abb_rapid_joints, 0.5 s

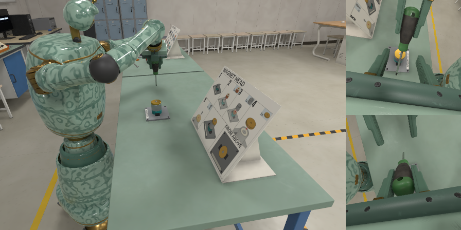R joints 116 19 -78 91 -89 92 123, 474 49 249, -14 52 -84, 97 25 -1, 32. L joints 105 65 -69 125 135 -65 2, 455 124 253, 19 -78 -59, -97 -24 1, 55. Torso joints 212. Base. Camera 739 -954 540, -16 86 -48, 99 17 -2
T_ROB_R: MoveAbsJ [116.5,19.2,-77.9,90.9,-88.9,92.5,123.2], vmax, fine, tool0;
T_ROB_R: g_MoveTo 32.2;
T_ROB_L: MoveAbsJ [105.1,65.4,-68.9,125.2,135.0,-64.9,1.5], vmax, fine, tool0;
T_ROB_L: g_MoveTo 55.5;
Set_torso [212.2];
Set_base [0.0,0.0,0.0];

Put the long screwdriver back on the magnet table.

T_ROB_R: MoveAbsJ [116.3,19.4,-77.8,91.1,-88.8,92.4,123.2], vmax, fine, tool0;
T_ROB_R: g_MoveTo 0.0;
T_ROB_L: MoveAbsJ [103.1,61.2,-70.8,125.8,127.6,-61.0,4.2], vmax, fine, tool0;
Set_base [0.0,0.1,0.0];
